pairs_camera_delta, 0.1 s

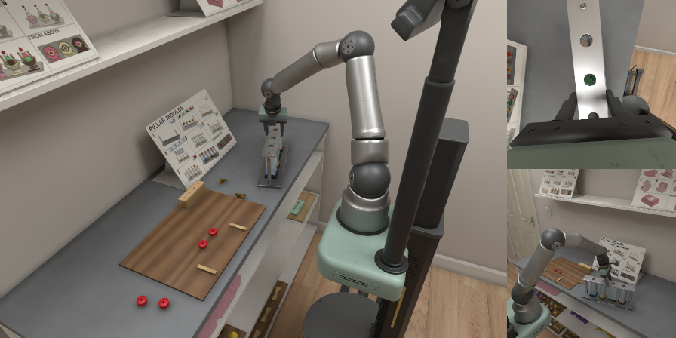R 89 -154 1436, 10 65 75, 98 6 -18, 54. Camera 1671, -5 -82 -57

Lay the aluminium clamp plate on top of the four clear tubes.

position x=+0 y=+7 z=+5 rotation rx=+0.1 ry=-0.1 rz=-0.1 grip=-10
